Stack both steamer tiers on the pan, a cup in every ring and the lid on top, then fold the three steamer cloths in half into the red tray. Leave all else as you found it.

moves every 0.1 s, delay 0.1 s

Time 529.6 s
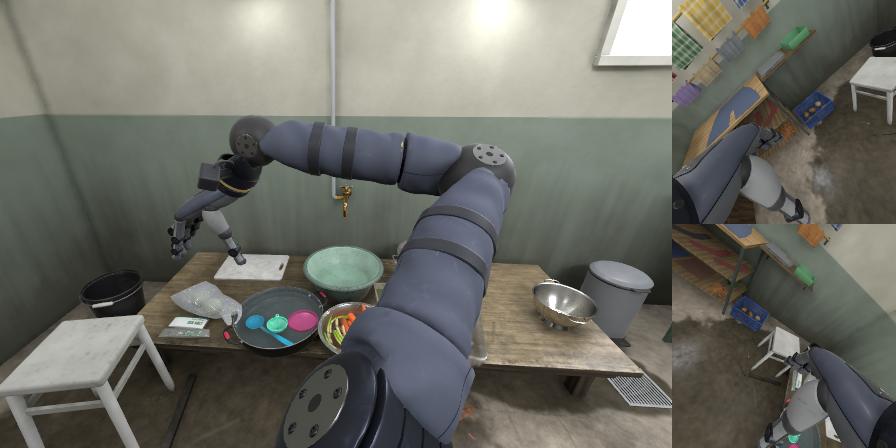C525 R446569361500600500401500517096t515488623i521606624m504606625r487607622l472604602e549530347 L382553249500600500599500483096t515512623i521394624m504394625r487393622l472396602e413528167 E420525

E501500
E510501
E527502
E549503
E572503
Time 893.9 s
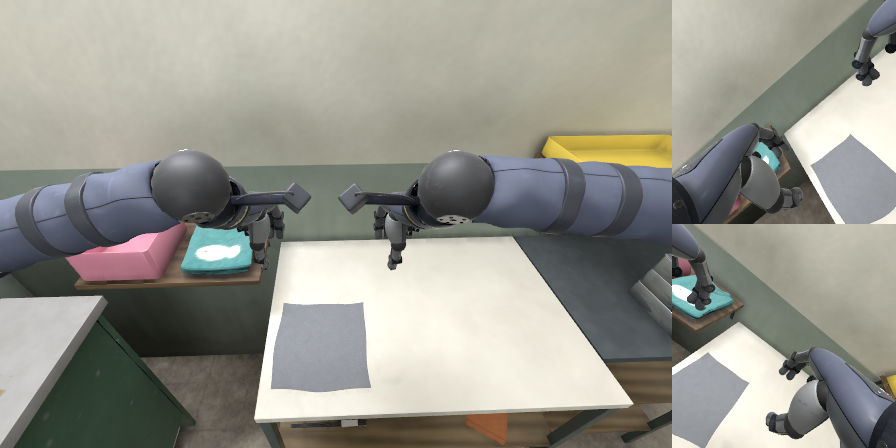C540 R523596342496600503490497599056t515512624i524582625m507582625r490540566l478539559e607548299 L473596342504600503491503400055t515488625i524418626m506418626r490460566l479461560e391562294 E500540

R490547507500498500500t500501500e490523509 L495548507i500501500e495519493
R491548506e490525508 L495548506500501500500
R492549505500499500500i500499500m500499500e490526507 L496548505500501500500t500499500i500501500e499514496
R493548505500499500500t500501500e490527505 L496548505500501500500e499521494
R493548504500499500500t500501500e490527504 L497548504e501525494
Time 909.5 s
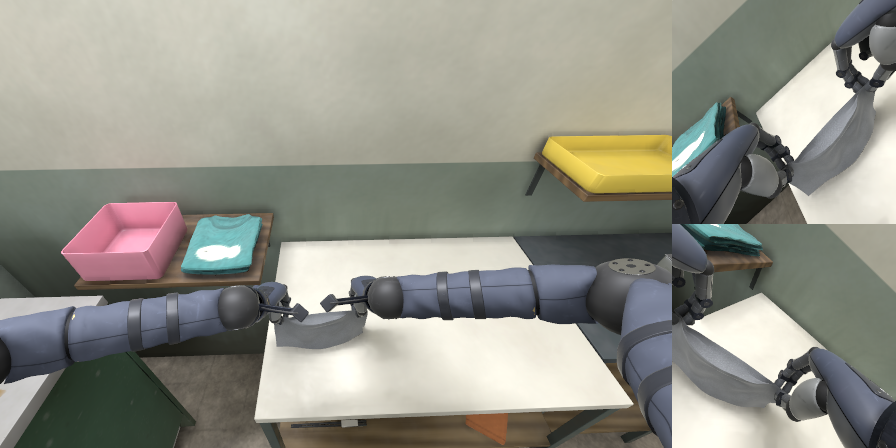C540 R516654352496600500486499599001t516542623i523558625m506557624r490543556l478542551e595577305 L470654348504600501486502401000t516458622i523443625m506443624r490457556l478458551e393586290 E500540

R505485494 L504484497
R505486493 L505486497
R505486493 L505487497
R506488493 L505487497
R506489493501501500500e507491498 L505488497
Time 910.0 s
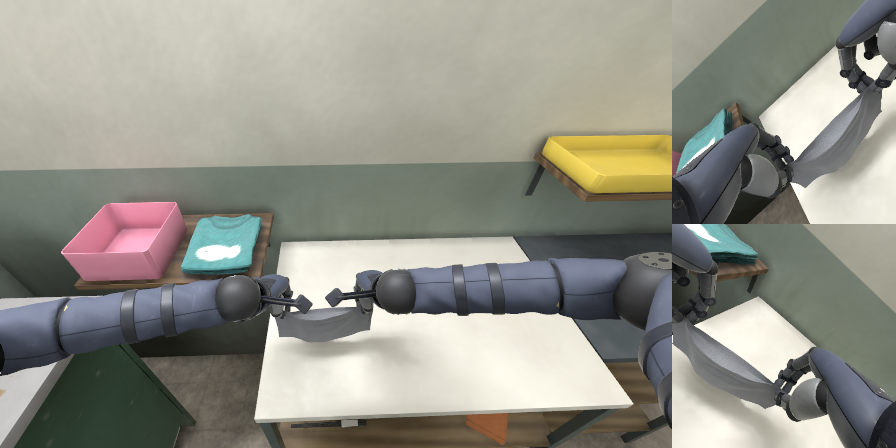C540 R519646348496600500486499599001t516542623i523558625m506557624r490543556l478542551e599573303 L473646346504600501486502401000t516458622i523443625m506443624r490457556l478458551e393584291 E500540

R505490493 L505491496
R505491494 L504492497
R504493495 L503493498
R504494496 L503493498
R504495496 L503494498
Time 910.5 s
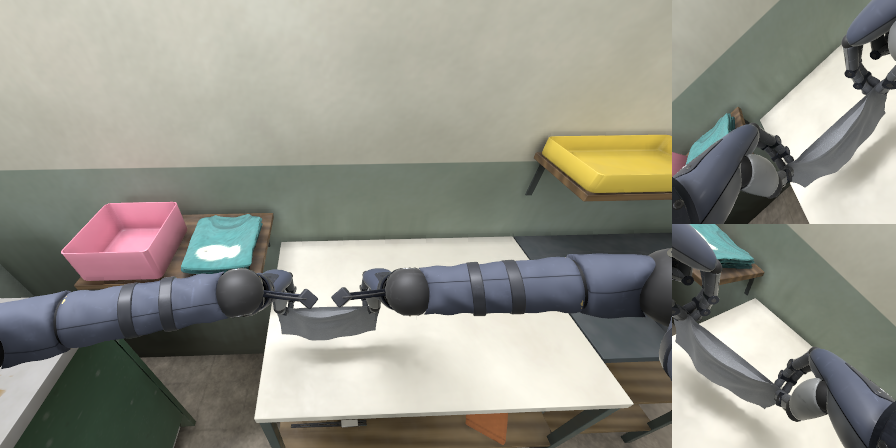C540 R521642346496600502486498599001t516542623i523558625m506557624r490543556l478542551e603570302 L475642345504600501486501401000t516458622i523443625m506443624r490457556l478458551e394583292 E500540

R503496496 L502496499
L501498499
R500499499
hold
hold
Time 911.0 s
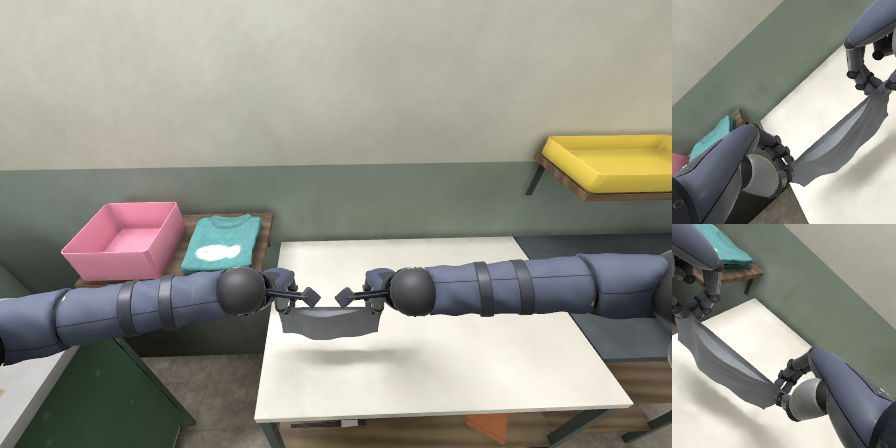C540 R522640344496600501486498599001t516542623i523558625m506557624r490543556l478542551e604569301 L476640344504600501486502401000t516458622i523443625m506443624r490457556l478458551e394582292 E500540

hold
hold
hold
L500500500501500500500
hold
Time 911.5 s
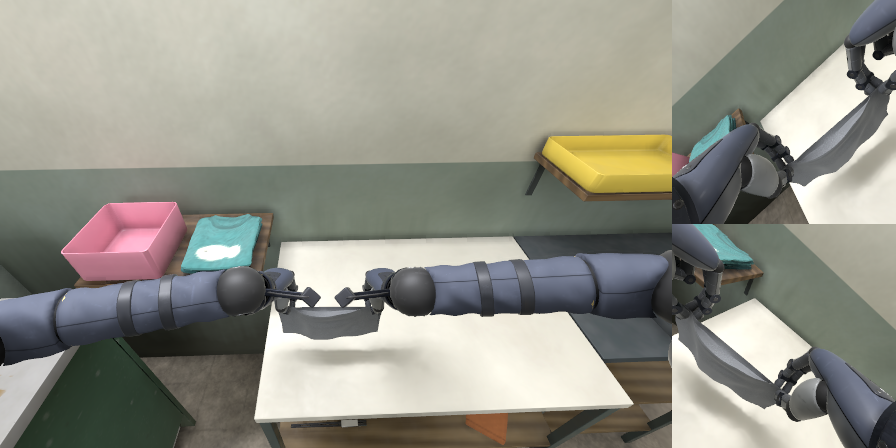C540 R522640344496600501486498599001t516542623i523558625m506557624r490543556l478542551e604569301 L476640344504600501486502401000t516458622i523443625m506443624r490457556l478458551e394582292 E500540

hold
hold
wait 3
R501496499 L500495499e500494502
R501491499 L500491499
R501487499501500500500 L500488499
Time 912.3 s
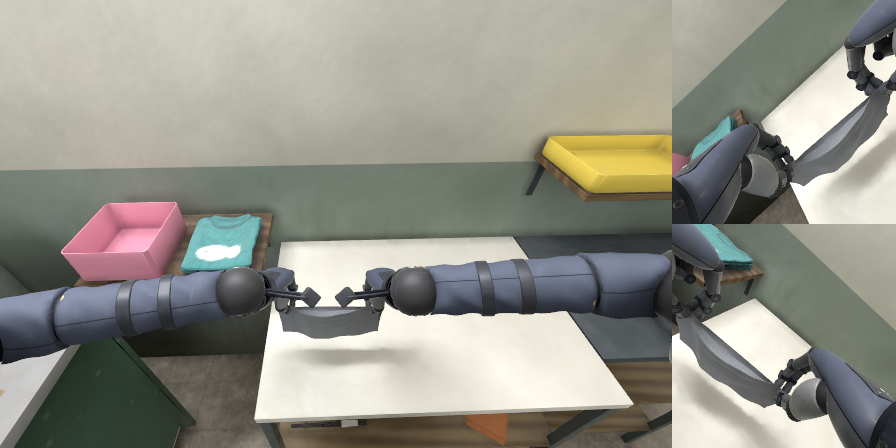C540 R522638344496600501486498599001t516542623i523558625m506557624r490543556l478542551e604568301 L476639344504600502486502401000t516458622i523443625m506443624r490457556l478458551e394581293 E500540

R501485499 L501485498
R501482498 L501482498
R501479498 L501479498501500501500
R501476498501500500500 L501476497
R501473497e503483499 L501473497
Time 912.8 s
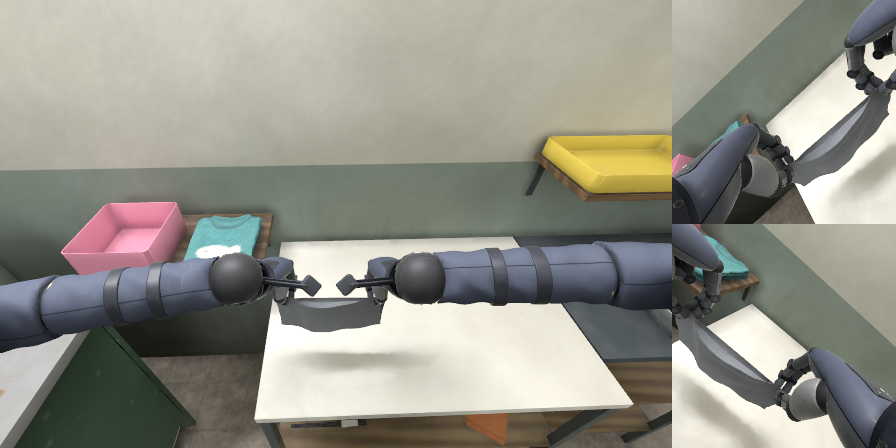C540 R523628343496600503486497599001t516542623i523558625m506557624r490543556l478542551e606563300 L476628343503600503486503401000t516458622i523443625m506443624r490457556l478458551e393577294 E500540

R502470497501500500500 L501470497501500500500
R502468497 L501468497
R501468496 L502468496e499483504
R501468497501500499500 L502468497501500500500e499481504
R502468497 L502467497
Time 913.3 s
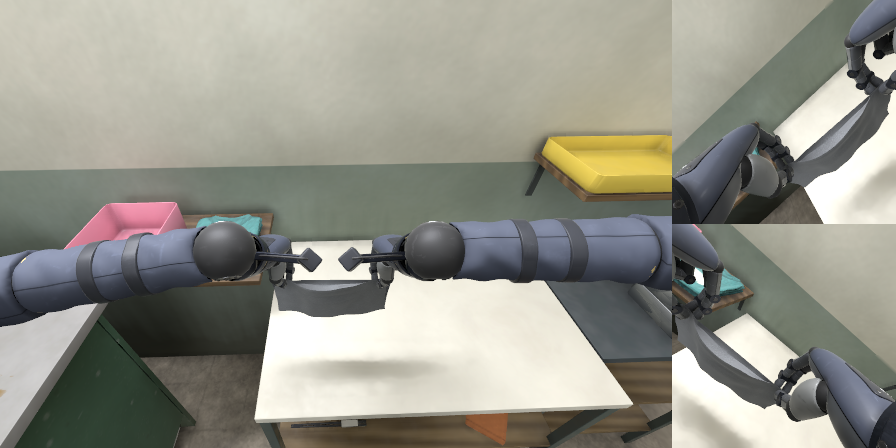C540 R524609341497600505487495599001t516542623i523558625m506557624r490543556l478542551e608554299 L477609342503600505486506401000t516458622i523443625m506443624r490457556l478458551e393568295 E500540

R502468497501500500500 L501468497
R501467497e502481496 L502468496501500500500
R501468496e502481496 L502469496
R501470497501500500500e502485496 L501470497
R501473497e502486496 L501472498501500500500
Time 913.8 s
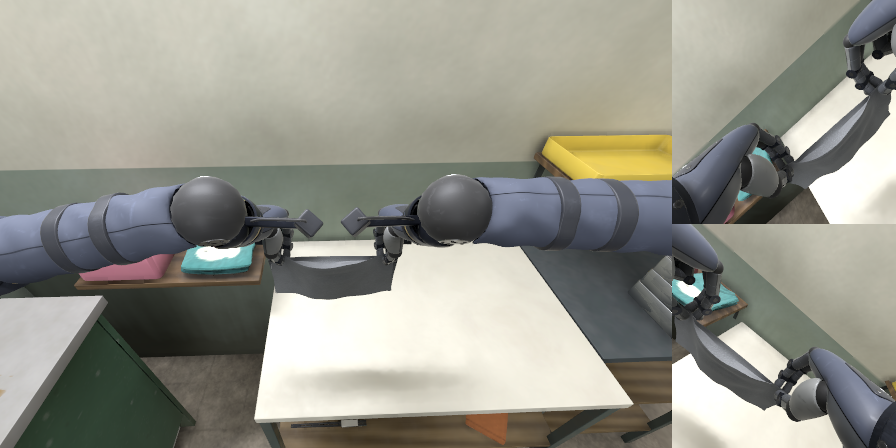C540 R524593340496600507487493599001t516542622i523558625m506557624r490543556l478542551e610545297 L478593340503600506486507401000t516458622i523443625m506443624r490457556l478458551e394560297 E500540

R501474498e502486496 L501474498
R501476498501500500500e501487496 L501476497
R501478498 L501478498
R501481498 L501480498
R501483498 L501483498501500500500
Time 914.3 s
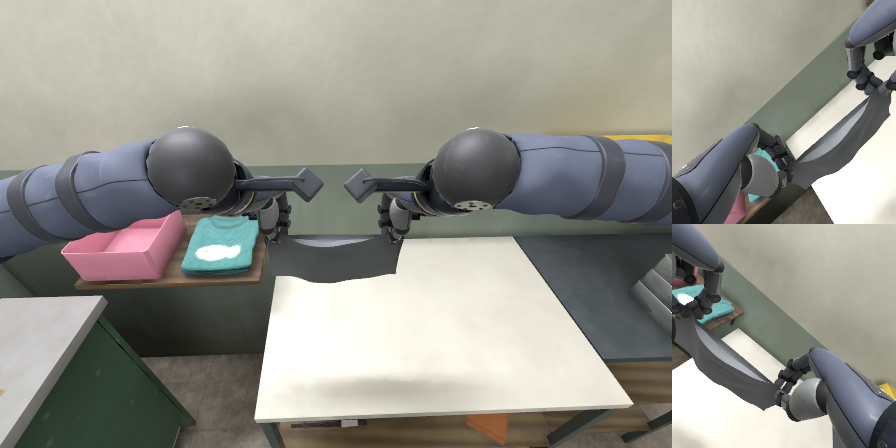C540 R525580339496600508487492599001t516542622i523558625m506557624r490543556l478542551e610538295 L479580339503600507486508401000t516458622i523443625m506443624r490457556l478458551e395553298 E500540

R501485499 L501485499
R501486499501500500500 L501487499
R500489499 L500489499
R500492499 L500491499
R500493499 L500493499
